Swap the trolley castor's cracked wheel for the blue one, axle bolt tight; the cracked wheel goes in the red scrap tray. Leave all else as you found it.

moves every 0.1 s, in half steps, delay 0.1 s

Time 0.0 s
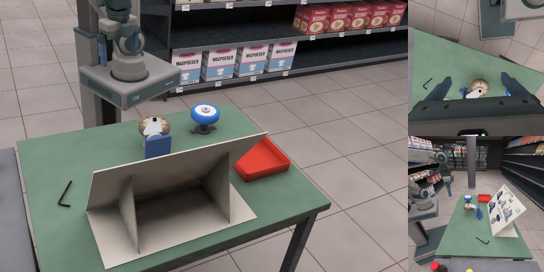C535 R444631524500600499564501577110e389574593

hold
B504500495
B514500481
B527499463
R501502497 B538498447
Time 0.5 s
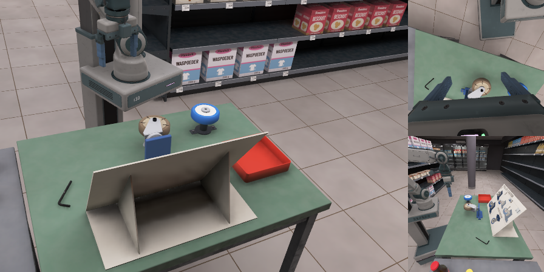C535 R443630521500600499566501575110e390574592

B544497439
B546497437
B544498442
B537498452
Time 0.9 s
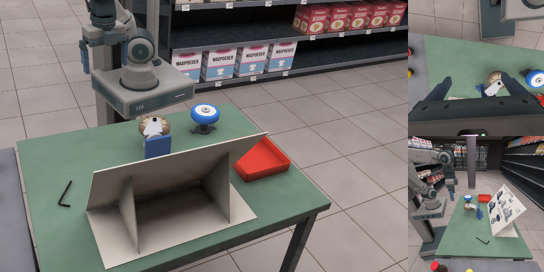C535 R437631507500600499577501563110e397574586

B526499465
B513500483
R501498502
hold
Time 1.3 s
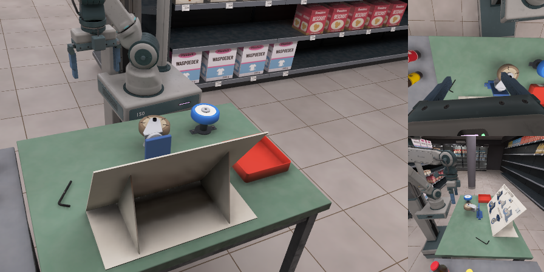C535 R432631498500600499584500554110e401574581

hold
hold
hold
R496518476500472500460
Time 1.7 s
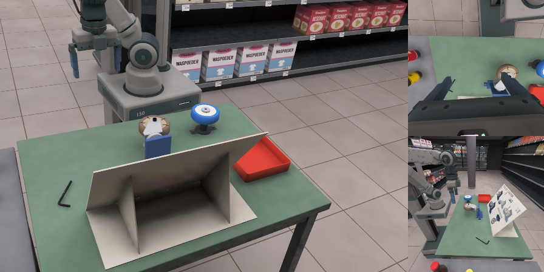C535 R432630498500600499584500555110e401574581

R489536449500444500460
R486548430502426499460
R485552425500418500460
R485556423500414500464
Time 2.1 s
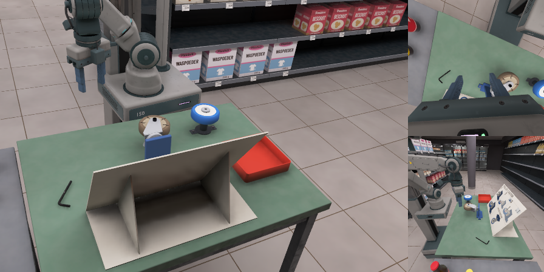C535 R430638487501600500553500585044e395581570

R484556421500414500500e469580412
R484556421499414498500
R484556421497412499500
R484556421498412501500
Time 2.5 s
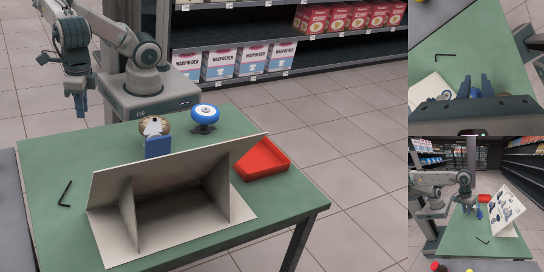C535 R426651470501600501491499600022e388598551

R484554421498412501500
R484556421498414501500
R484556421499414498500e524552440
R483554419499412498500e533542443
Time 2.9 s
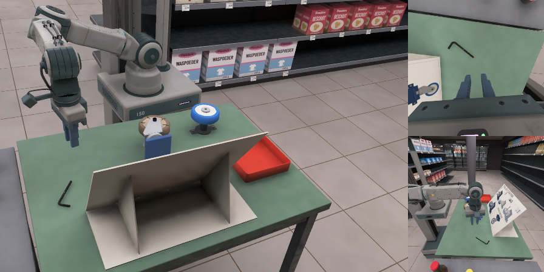C535 R423663453500600501432500573022e390613535

R483552422497414499500
R486546430497424499500
R487538443498440501500
R491520465498464501500
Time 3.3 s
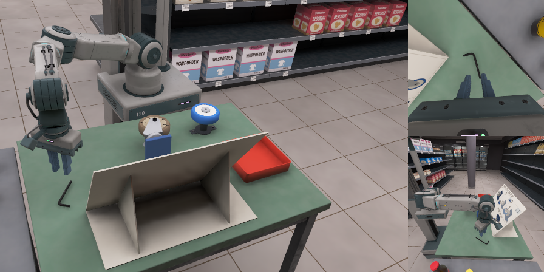C535 R420674437501600501402500521022e398623523

R495506486497484499500
hold
R497500499498500501500
hold
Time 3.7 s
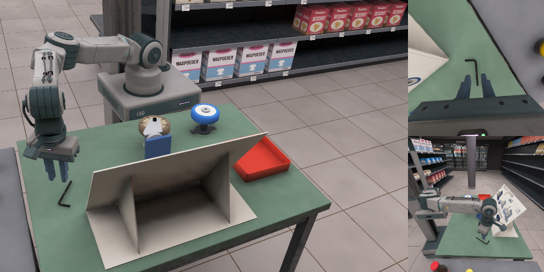C535 R419676434500600500400500510022e400626520

hold
R499522503
R501548504500502500500e490504507
R501562504e490508507
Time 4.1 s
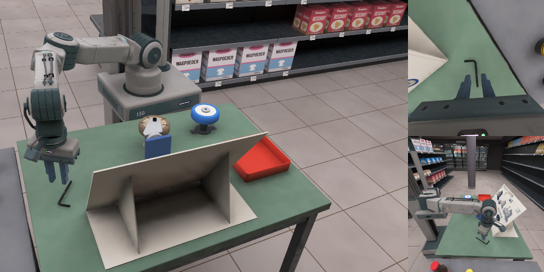C535 R419680434500600500401500510022e400627520

R501560504499502498500
R502550503
R501536502e497506499
R503522501e503494501
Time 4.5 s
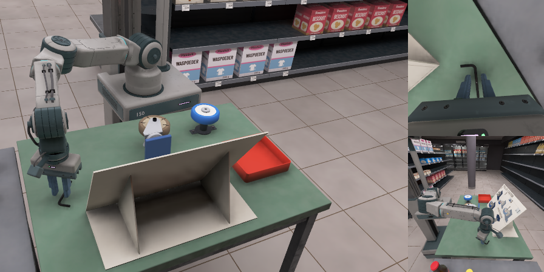C535 R419691435500600500401501511022e397630521

R500512500e503492501
R500506500
R500502500
hold
hold
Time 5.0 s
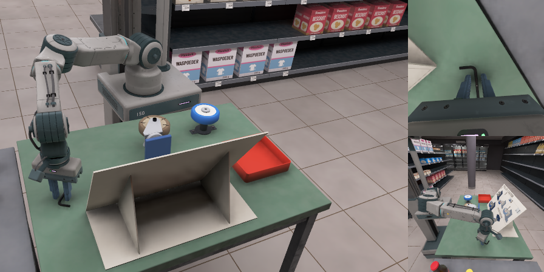C535 R419694435500600500401501511022e398629521

R500498500
hold
hold
R500498500
hold
hold
R500500500500500500478
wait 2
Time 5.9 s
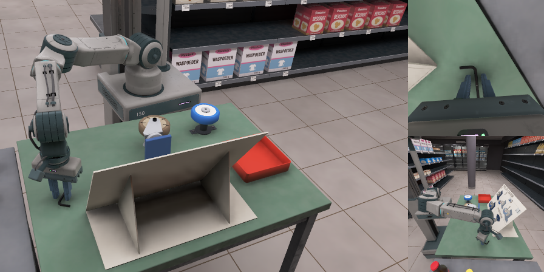C535 R419694435500600500401500511020e398629521

hold
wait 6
R504474502500502500500
R509444506503508498500
R519420521512524492500
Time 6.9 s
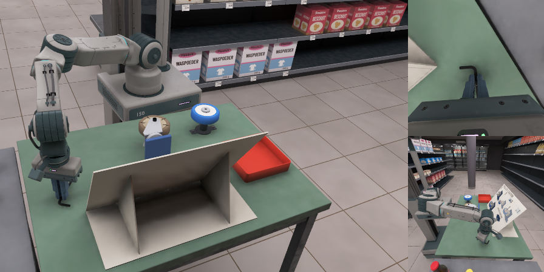C535 R419692435501600500401501512006e398628521

R534410535520540484500
R547410547527554476500
R556418556532564473500
R559428561538570474500
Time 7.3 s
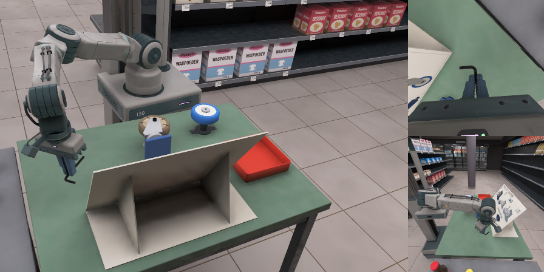C535 R426673442514598511408508539006e401621522

R559436561541568474500
R559452561546566478500
R559464561551564479500
R561478560557560480500
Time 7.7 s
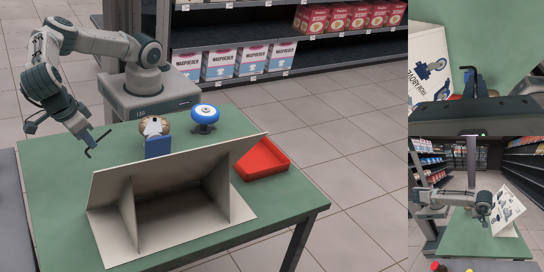C535 R439660455540588525441504581006e397617526

R558486559561556482500e476500521
R558492559566552486500e476502521
R558490559568548489500
R557492561572542492500
